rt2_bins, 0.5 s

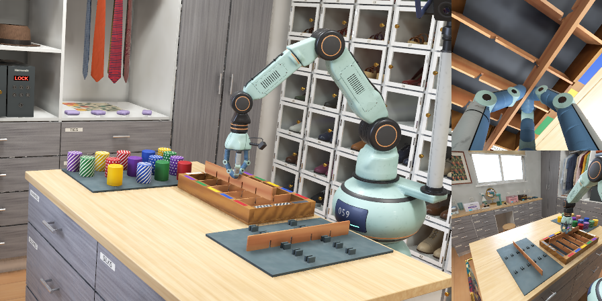R 436 -222 104, -2 3 -100, 100 -4 -2, 0, tips 0 -9 146, 4 4 145, -6 5 145. Base. Camera 1700 1334 601, -60 -77 -20, -80 59 10

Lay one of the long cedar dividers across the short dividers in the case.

0 128 126 121 128 129 128 196 128 128 128 128 128 128 128 128 128 128 128 128
